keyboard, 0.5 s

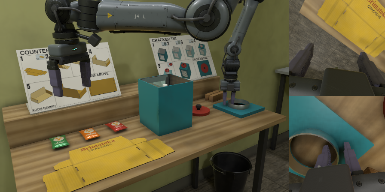R 439 464 1247, 0 100 0, -98 0 19, 30. L -208 187 666, 0 100 0, 53 0 85, 94. Base. Camera 1320, -1 31 95, 100 3 0

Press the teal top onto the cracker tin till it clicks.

R> f3 x30
